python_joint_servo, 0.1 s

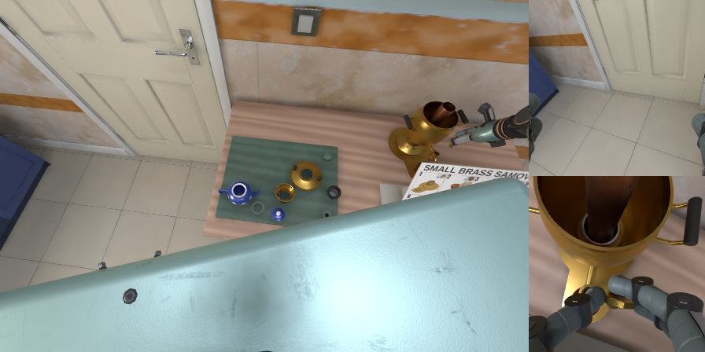R joints -9 65 54 86 -45 40, 390 -754 202, 40 -13 -91, 11 -98 19, 12, tips 0 -18 145, 12 1 143, -12 21 146. L joints -50 15 92 45 26 49, 250 372 104, 88 21 -42, 8 -95 -30, 126, tips 0 75 145, 12 -74 147, -12 -74 147. Torso joints 888. Base. Camera 109 -16 867, 40 -9 -91, -22 -98 0
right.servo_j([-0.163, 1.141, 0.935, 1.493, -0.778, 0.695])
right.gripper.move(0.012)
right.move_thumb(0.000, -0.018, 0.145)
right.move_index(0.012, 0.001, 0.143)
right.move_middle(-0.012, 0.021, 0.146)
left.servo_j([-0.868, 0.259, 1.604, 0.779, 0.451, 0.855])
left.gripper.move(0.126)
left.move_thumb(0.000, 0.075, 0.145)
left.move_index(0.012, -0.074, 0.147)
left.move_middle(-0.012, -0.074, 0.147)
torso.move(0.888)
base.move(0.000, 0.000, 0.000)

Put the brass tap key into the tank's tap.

right.servo_j([-0.256, 1.152, 1.040, 1.475, -0.720, 0.794])
right.gripper.move(0.000)
right.move_thumb(0.000, -0.011, 0.143)
right.move_index(0.012, 0.001, 0.144)
right.move_middle(-0.012, 0.011, 0.143)
left.servo_j([-0.868, 0.258, 1.605, 0.780, 0.450, 0.853])
